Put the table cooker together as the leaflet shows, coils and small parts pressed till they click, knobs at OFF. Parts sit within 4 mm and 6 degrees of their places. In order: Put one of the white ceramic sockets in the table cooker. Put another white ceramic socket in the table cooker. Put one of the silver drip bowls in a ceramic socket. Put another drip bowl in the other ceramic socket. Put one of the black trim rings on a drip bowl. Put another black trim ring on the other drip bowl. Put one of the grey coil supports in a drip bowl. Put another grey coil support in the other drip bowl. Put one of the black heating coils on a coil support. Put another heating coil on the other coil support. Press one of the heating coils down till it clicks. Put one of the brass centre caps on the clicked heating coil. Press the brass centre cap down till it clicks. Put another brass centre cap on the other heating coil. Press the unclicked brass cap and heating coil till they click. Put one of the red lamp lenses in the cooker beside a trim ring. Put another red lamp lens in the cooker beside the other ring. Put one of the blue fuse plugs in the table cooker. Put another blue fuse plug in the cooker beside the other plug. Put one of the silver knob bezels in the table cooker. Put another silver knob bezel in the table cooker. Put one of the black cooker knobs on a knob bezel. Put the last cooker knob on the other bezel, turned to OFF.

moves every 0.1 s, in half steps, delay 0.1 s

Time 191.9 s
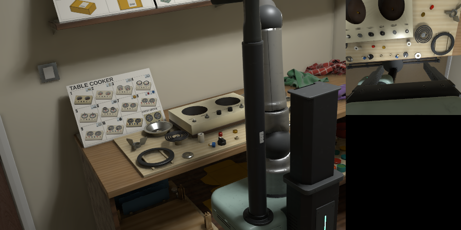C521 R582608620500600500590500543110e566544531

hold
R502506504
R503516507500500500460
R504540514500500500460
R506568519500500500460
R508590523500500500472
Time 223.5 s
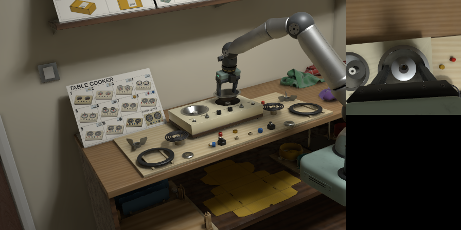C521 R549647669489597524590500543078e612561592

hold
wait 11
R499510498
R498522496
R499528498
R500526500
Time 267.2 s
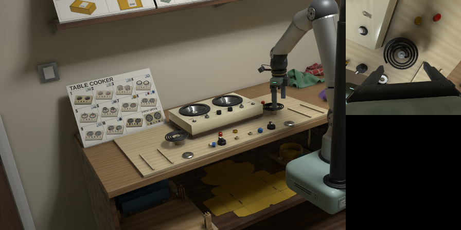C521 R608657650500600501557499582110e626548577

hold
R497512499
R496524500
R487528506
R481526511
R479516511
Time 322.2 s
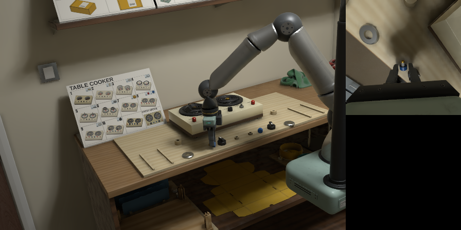C521 R521670582500600501522499598028e591557567

R500514500
hold
hold
R500500500500502500472
hold
R500500500500500500500
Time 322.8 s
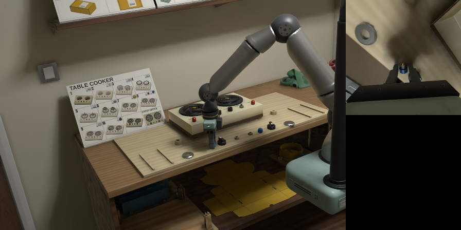C521 R521672582500600501523499597021e591557567

hold
hold
hold
R500484500
R500468500500502500500
R496468495500518500500
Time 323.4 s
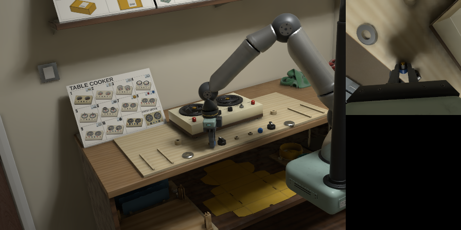C521 R521668582500600501523499597021e592556566

R491478493500536500500
R490490491500548500500
R492498491500556500500
R492504492500560500500
R492506492500560500500
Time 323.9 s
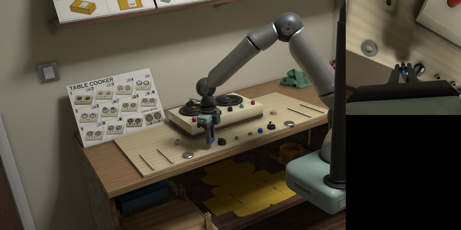C521 R519666580500600501565499576021e591556563

R492506492500560500500
R493506494501560502500
R495506493501556502500
R495506493500550500500
R495506493500538500500
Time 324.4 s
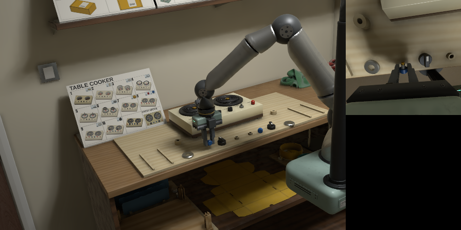C521 R517668578500600501595500531021e588557559

R496504495500526500500
R497502497500514500500
hold
hold
hold
R501508502
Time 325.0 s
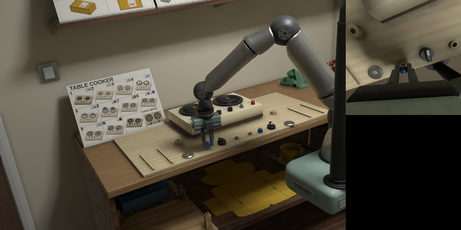C521 R516668577500600501598500518021e587557558

R501514502
R500516500
R500516500
hold
R500504500
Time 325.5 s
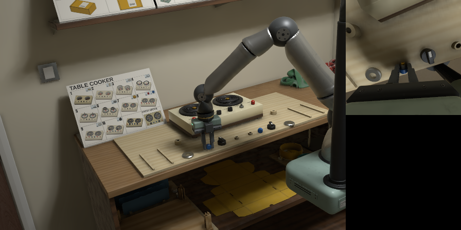C521 R516672578500600501598500519021e586559558

R500500500
hold
R500500500500500500511
hold
hold
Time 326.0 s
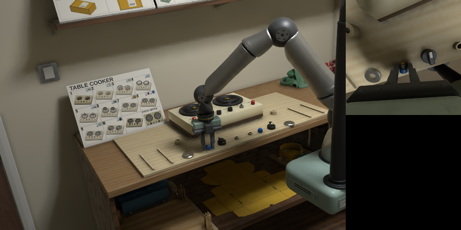C521 R516672578500600501598500519032e586559558

hold
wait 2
R500482500
R500466500
R500462500510500502500
R500466500519500505500
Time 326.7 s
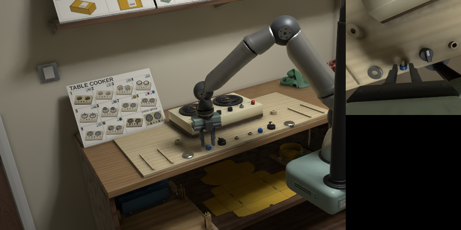C521 R516666578500600504598500519032e589557557

R501476497527500506500
R502488499533500506500
R498496496535500507500
R500496496535500507500
R501498497535500507500
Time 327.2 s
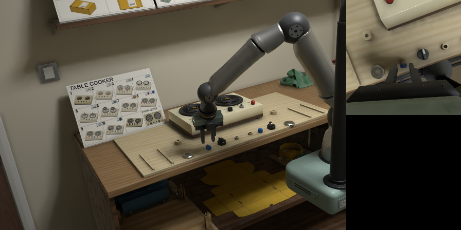C521 R516663577494594533598500519032e592554545

R501498497534500507500
R500500496531500506500
R500500496531500506500
R502502495524500505500
R502500495517500504500
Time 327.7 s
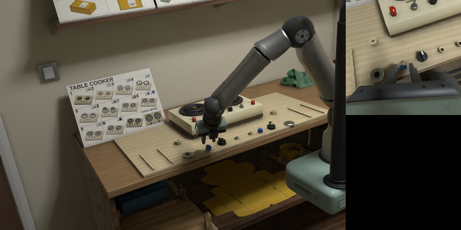C521 R517663576489581558598500519032e591556533

hold
hold
hold
hold
hold
R498518501
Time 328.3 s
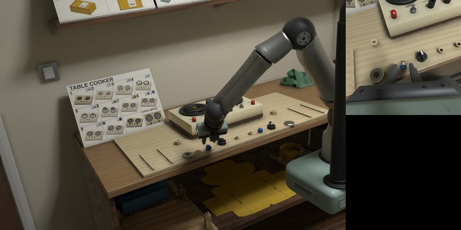C521 R517662576488578561598500519032e591556532

R497534503
R497538503
R501532502500498500500
R500520500
hold
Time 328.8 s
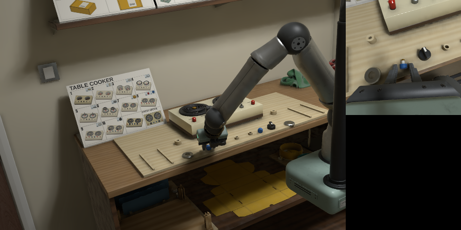C521 R516670576488578561598500519032e586560530

hold
R502498499500500500469
hold
R500500500
hold
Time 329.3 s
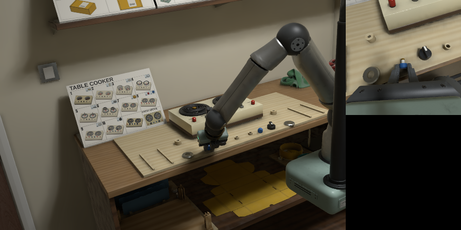C521 R517671576488578561598500519021e586560530

hold
hold
R500482500
R500466504498500501500
R507458521488502503500
R513460540478504505500
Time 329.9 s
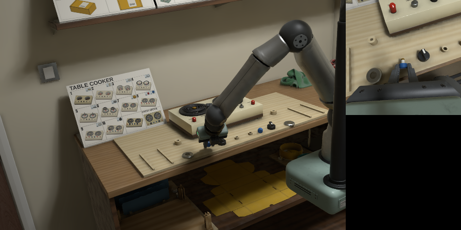C521 R517665578488580558598501519021e590556533

R514468544470506506500
R511478537466508508500
R510484533466508508500
R512484532466506506500
R512484532466506506500
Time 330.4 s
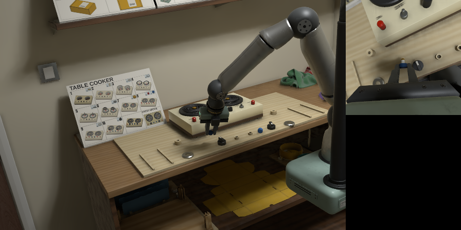C521 R521658588485593532599513510021e600550549

R510484533466508506500
R509484531466508506500
R512484532465508504500
R512484532465508504500
R509486531465508504500
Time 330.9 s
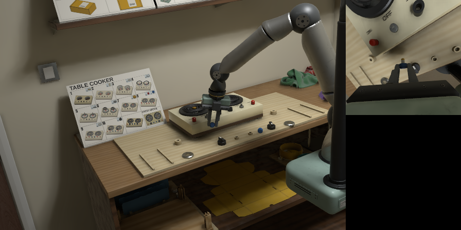C521 R524654597481598501598520497021e604550561

R509484531464508502500
R512484532466508502500
R512482532466508502500
R512482532466508502500
R511482535465508500500
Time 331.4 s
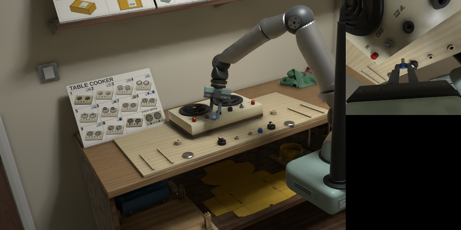C521 R527649606477593471597519482021e603553572

R512482532465506500500
R512482532463506501500
R512482534464506498500
R511482535464506498500
R511482535464506498500
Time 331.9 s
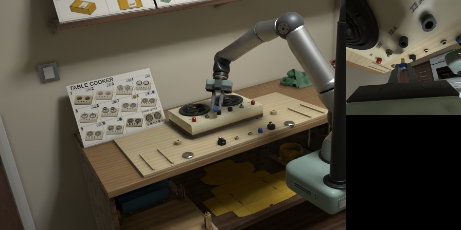C521 R530644615475580445595511472021e600558584

R512482538466506497500
R513484540471504497500
R514490538478502499500
R512498532486502497500
R506500519
